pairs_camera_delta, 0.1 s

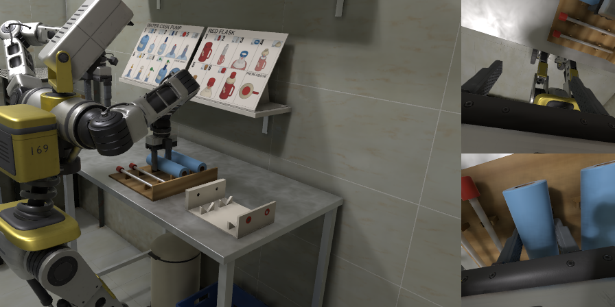R -262 46 1538, -6 95 31, 70 -18 69, 48. L -466 -186 1425, -6 95 31, 76 25 -61, 110. Base. Camera 573, 6 -95 -31

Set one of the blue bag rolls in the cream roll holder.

R: position x=+0 y=-5 z=-2 grip=-10
